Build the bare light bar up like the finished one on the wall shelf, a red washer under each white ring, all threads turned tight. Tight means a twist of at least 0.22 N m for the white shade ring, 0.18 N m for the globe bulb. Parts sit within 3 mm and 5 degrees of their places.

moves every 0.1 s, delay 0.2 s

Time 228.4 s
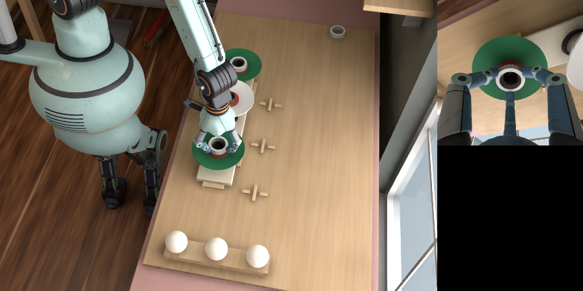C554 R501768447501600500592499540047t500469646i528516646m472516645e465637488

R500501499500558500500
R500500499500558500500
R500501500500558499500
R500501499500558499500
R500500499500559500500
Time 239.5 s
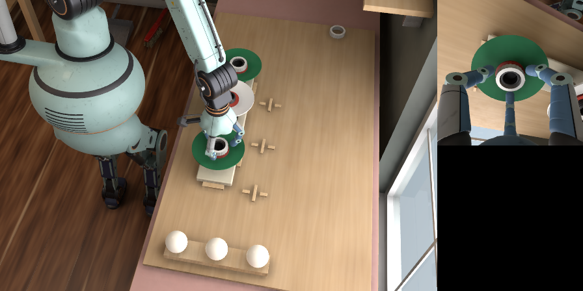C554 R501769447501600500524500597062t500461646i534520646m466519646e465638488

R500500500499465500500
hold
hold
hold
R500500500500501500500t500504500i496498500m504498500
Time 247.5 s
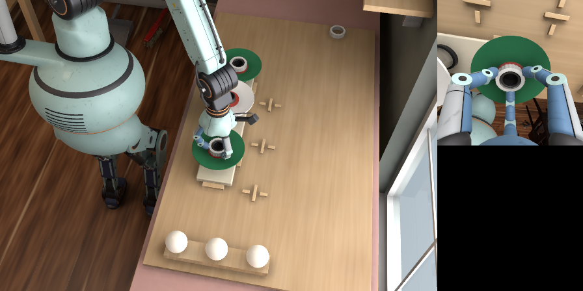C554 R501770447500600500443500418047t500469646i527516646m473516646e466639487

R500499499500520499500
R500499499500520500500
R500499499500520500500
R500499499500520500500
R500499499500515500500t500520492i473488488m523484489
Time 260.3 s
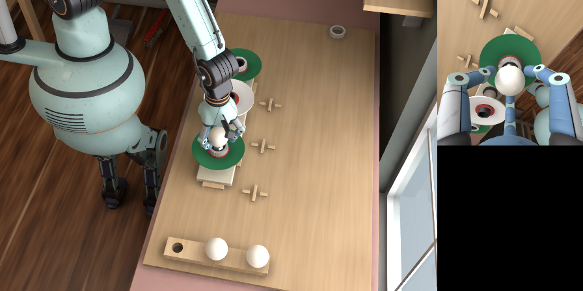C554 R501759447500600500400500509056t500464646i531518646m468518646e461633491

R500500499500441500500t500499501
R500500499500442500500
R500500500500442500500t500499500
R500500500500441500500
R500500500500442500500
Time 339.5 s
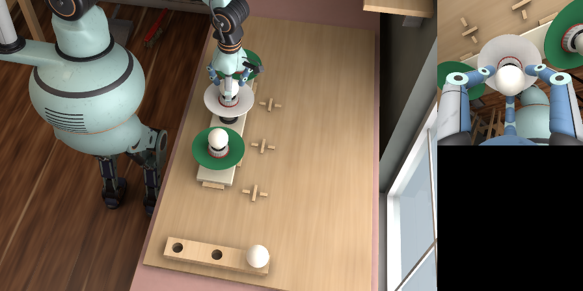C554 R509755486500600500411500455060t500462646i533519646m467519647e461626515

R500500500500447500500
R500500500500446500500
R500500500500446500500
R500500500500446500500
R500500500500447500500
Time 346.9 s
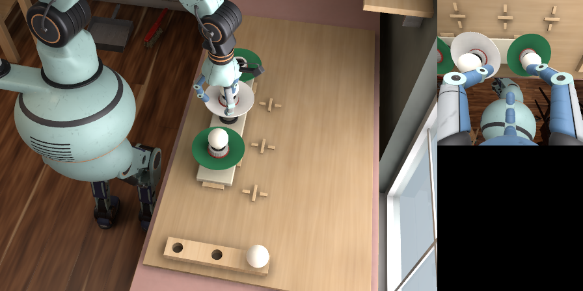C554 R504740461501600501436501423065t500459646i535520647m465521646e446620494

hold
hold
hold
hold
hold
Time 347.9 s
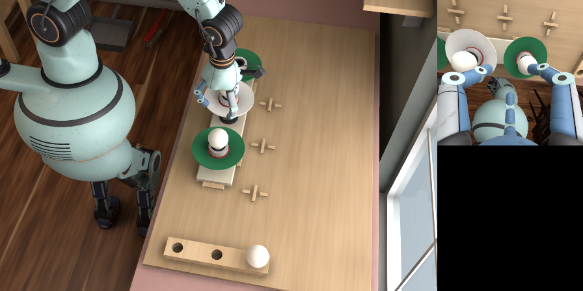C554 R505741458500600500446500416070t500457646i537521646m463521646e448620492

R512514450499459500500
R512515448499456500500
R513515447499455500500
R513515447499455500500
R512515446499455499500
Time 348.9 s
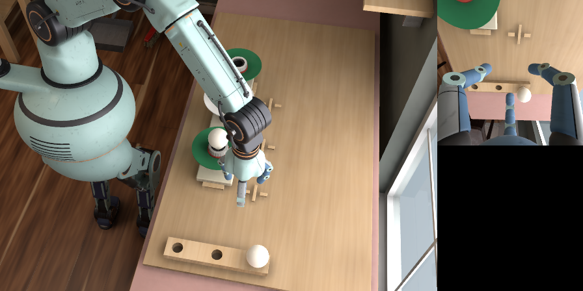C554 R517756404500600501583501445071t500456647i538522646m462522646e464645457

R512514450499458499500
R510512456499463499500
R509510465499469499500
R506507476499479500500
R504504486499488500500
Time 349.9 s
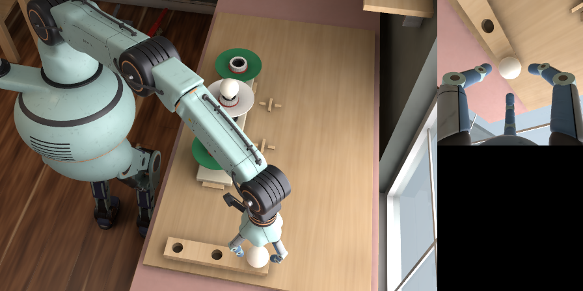C554 R525765372500600500594500534071t500456647i538522646m462522646e468682435

R500508499
R501515499
R501522499
R501525499
R500521500
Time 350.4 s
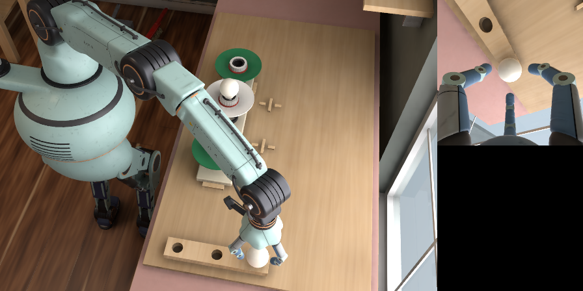C554 R525769371500600500594500533071t500456647i538522646m462522646e468685435

R500515500500500500500
R500507500
R500502500
hold
Rt500512500i490494500m510494500
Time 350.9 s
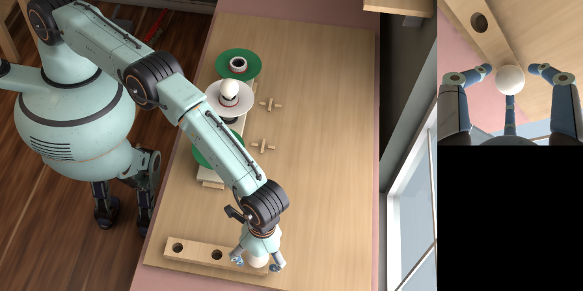C554 R525777371500600500594500533071t500456647i538522646m462522646e469691434

hold
Rt500512499i490494500m510494500
Rt500509497i490494497m510494497
Rt500518494i478487491m522488491
Rt500524490i470483484m530483484
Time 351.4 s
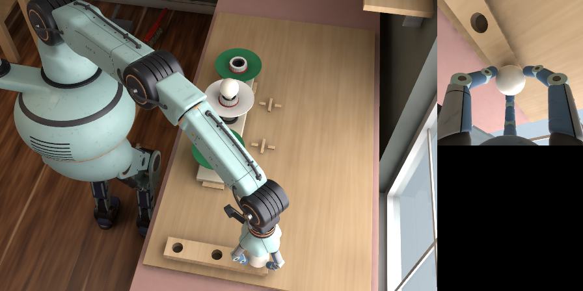C554 R525777371500600500594500533052t500466647i530517647m471517646e469691434

Ri471484485m528484485
Rt500522491i472484486m527484486
Rt500521492i473485487m526485487
Rt500520492i474485487
hold
R500496500i474485488m525485488
R500490500
R500483502500499500500
R499478506500497500500
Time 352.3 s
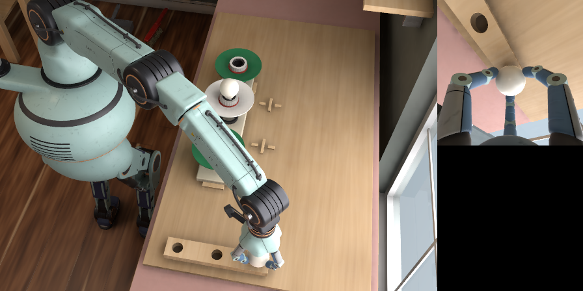C554 R525777371500600500594500533048t500469646i528516646m472516646e469691434

R499477516500492500500
R499481530500486501500
R498483543500480501500
R497482551500475500500
R497480556500472500500
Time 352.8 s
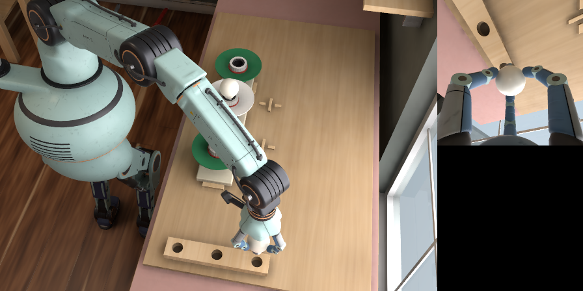C554 R525767376501600500591500542048t500469646i528516646m472516646e469675439

R496480558501471501500
R496481559501471501500
R496481558501472501500
R496481557500472501500
R497480557500471501500
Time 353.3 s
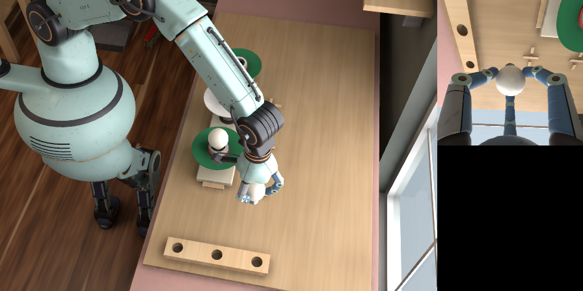C554 R523756408501600499556500583048t500469646i528516646m472516646e468648459

R497481557501472501500
R497481558501471501500
R497481558501472500500
R497480559501471500500
R497480558501471501500
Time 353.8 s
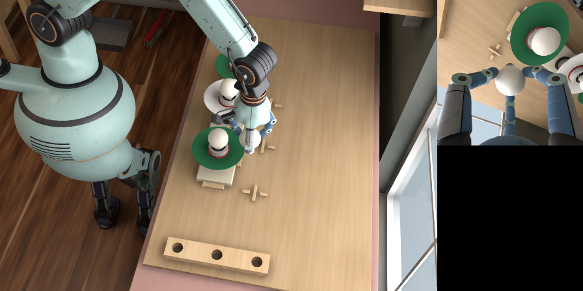C554 R521746439500600499505501600048t500469646i528516646m472516646e462633479

R497480557501472501500
R497480558501472500500
R497480558500472500500
R497481557500472501500
R497481557501472501500
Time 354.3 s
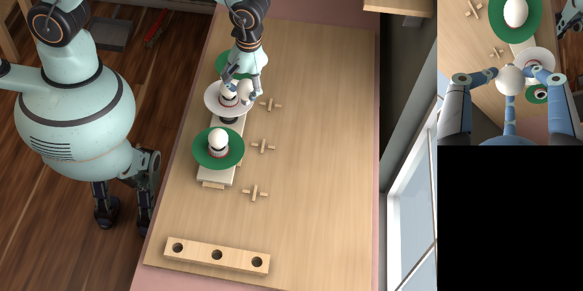C554 R520735471501600500453500588048t500469646i528516646m472516646e452623497

R497481557501472500500
R497480557501472500500
R497484556501472501500
R498490555501473500500
R498504547501477500500
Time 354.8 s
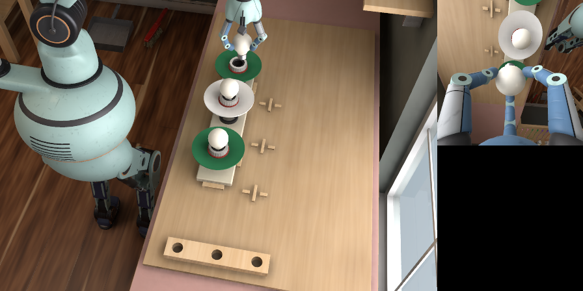C554 R518724503500600499414501551048t500469646i528516646m472516646e443618510

R498521535501483500500
R500538521501490500500
R500552510500495500500
R501553503
R500546500501500500500t500519493m526486488
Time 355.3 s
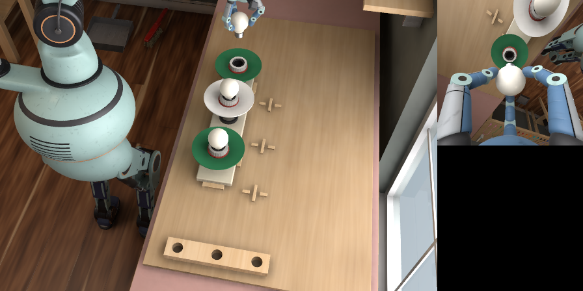C554 R517728524500600500402500517048t500469646i528516646m472516646e444620517

R500532500
R499520500
R500510500
R500503500
hold
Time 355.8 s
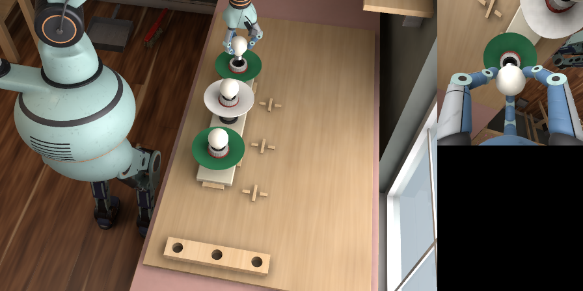C554 R517752525500600500401500515048t500469646i528516646m473516646e456628520

hold
R500506499500501500500
R500511498500502500500
R500513499
R501511500500502500500
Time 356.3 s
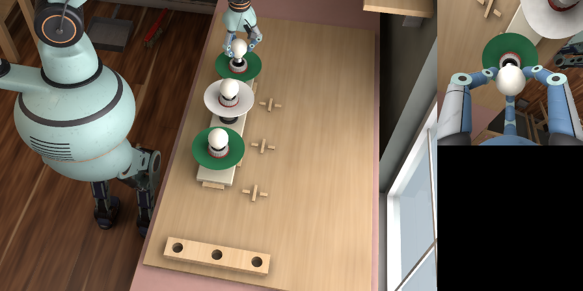C554 R517754525500600500401500515048t500469646i528516646m473516646e457629520

R500507500500512500500
R500502500500526500500
R499501499500541500500i475487488m525486488
R499501499500552500500
R499501499500557500500
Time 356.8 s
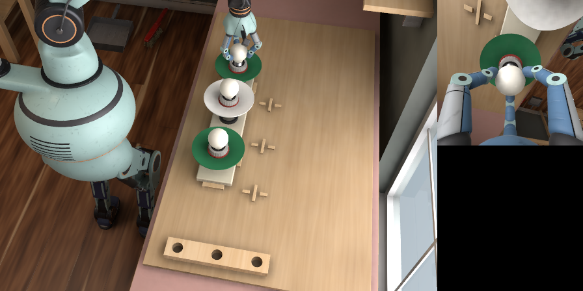C554 R517758525500600500409500542048t500468646i528516646m472516646e460631521

R499502499500558500500
R499502499500558500500
R499501499500558500500
R499501499500559500500
R499502499500559501500
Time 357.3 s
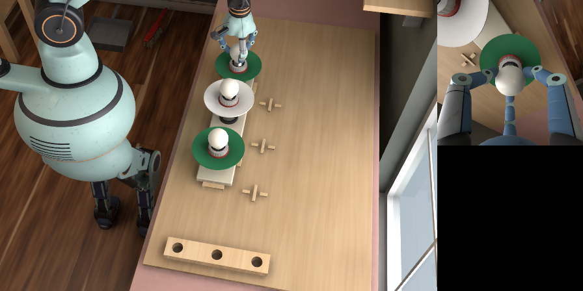C554 R517759525500600500482500598048t500469646i528516646m472516646e459631521

R499502499501558501500
R499501499501559500500
R499501499500559500500
R500502500500559501500
R500502500500558501500i474486488m525485488
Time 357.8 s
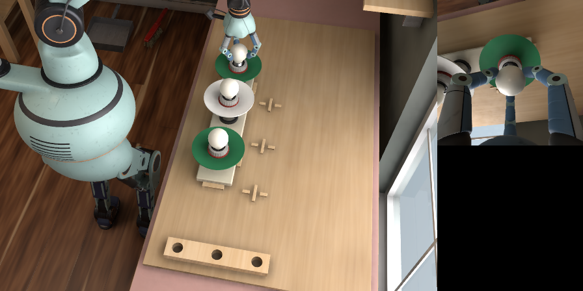C554 R517759525501600500578499562048t500469646i528516646m473516646e459631521

R500502499500559500500
R500502499501558500500
R500502499501558500500i473486487
R500502499500558500500
R500502499500559500500
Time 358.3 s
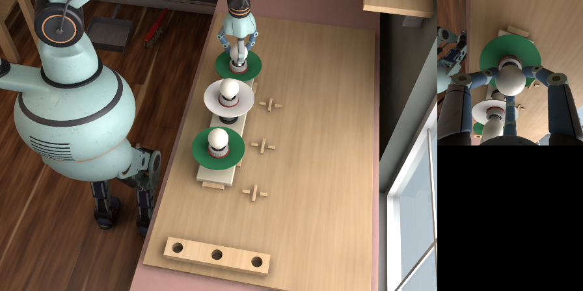C554 R517759525500600500586500449047t500469646i529516646m473516645e460631521

R500502499501559500500t500521492i472487486m525484487
R500502499501558500500
R500502499500558500500
R500502499500559500500
R499502499501558500500t500522491i472486486m527485486
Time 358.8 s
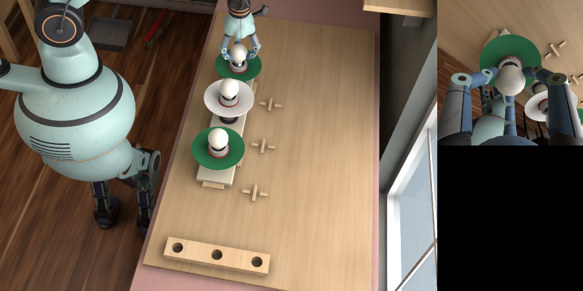C554 R517759525500600500495500400047t500468646i528515645m473515645e460631521

R499502499501559500500
R500502499500559500500i471486486
R500502499500555500500t500518494i478489491m522488491
R499501499500536500500t500506499i492496498m508496498
Rt500499500i501500500m499500500
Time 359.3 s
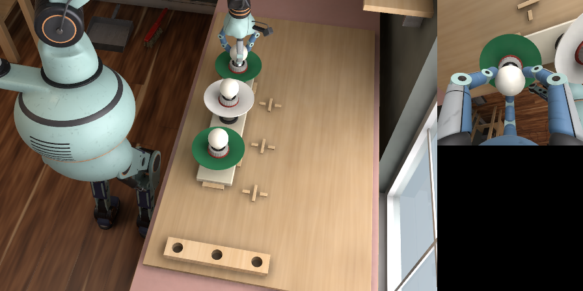C554 R517759525500600500415500448047t500468646i528516645m472515645e460631521

R500501499500491500500t500497500i503501500m498501500
R500501499500475500500t500496500i504502500m497502500
R500500499499459500500
R500499500499448500500i502501500
R500499501500443500500i501501500m499501500
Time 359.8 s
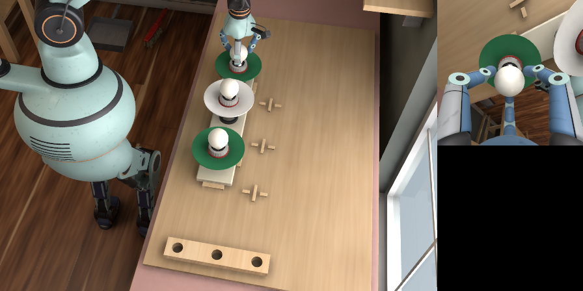C554 R517760525500600500412500453055t500464647i531517646m469517646e460631521

R500500500500442500500t500499500i501501501m499502501
R500500499500441500500t500498500i501502501m498502501
R500500500500442500500
R500500500500441500500i501501500
R500500500500442500500
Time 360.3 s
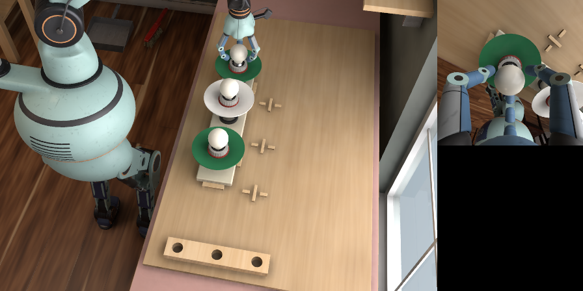C554 R517759525500600500500500400060t500462647i533519647m467519646e460631521

R500500500500441500500
R500500500500441500500
R500500500500442499500
R500500500500441499500
R500500500499441500500
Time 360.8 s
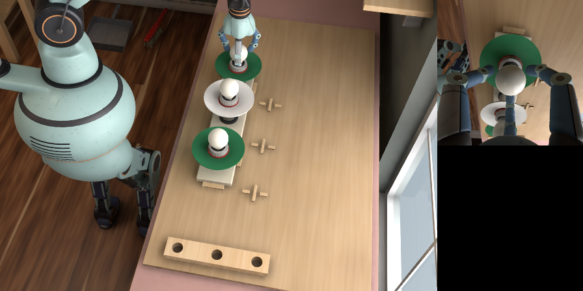C554 R517759525500600500583500445062t500461647i534520646m466519647e460631521

R500500500499442500500
R500500500500442500500
R500500500500442500500
R500500500499443500500
R500500500499443500500
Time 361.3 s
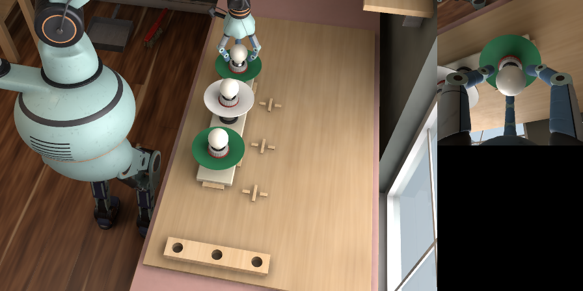C554 R517759525500600500587500550062t500461647i534520646m466519647e460631521

R500500500500441500500
R500500500500442500500
R500500500500441500500
R500500500500441499500
R500500500499442499500
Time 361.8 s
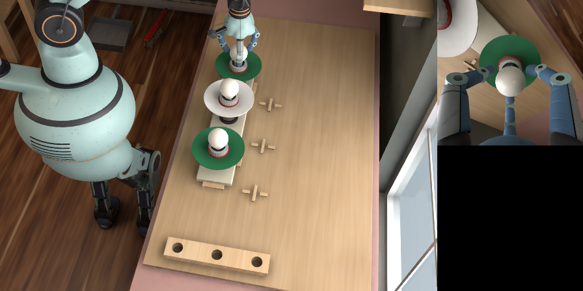C554 R517759525500600500485500599062t500461647i534520646m466519647e460631521

R500500500499443500500
R500500500500441500500
R500500500500445500500
R500500500500466500500
R500500500500488500500
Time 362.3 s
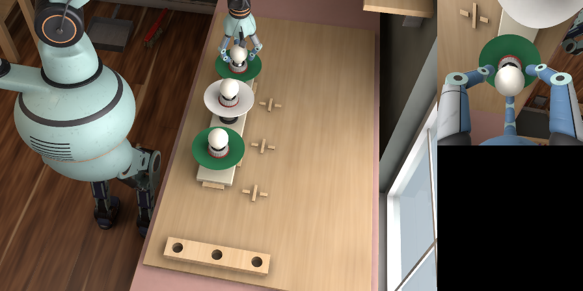C554 R517759525500600500409500542062t500461647i534520646m466519647e460631521

hold
hold
R500500500500501500500t500505500i496498500m504498500
R500500500500504500500
R500500500500514500500t500505500i496498500m504498500
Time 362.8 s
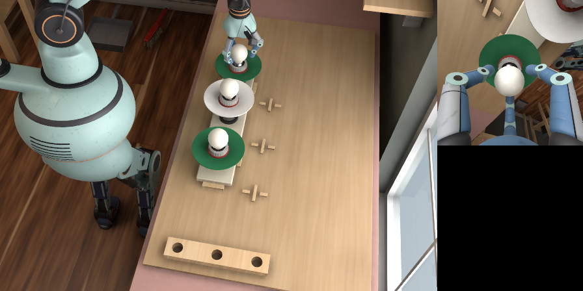C554 R517759525500600500401500513062t500461647i534520646m467519647e460631521

R500500500500526500500t500505500i496498500m504498500
R500500500500541500500t500501500i496498500m500499500
R500500500500552500500t500501500i499499500m501499500
R500500500500558500500t500513496i486492495m516490494
R500500500500559500500t500524490i473485486m529482485
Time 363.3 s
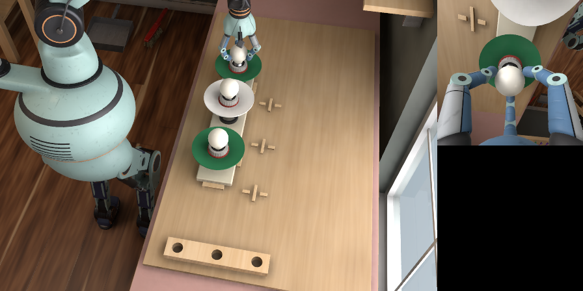C554 R517759525500600500418500557052t500466647i529517647m470518647e460631521

R500500500500558500500t500527488i468483482m533479481
R500499500501558500500t500523490i471485485m530481484
R500499500501558500500t500521492i473486487m527482486
R500499500500559500500t500520492i474487488m526482487
R500499500500558500500i475487488m525482487
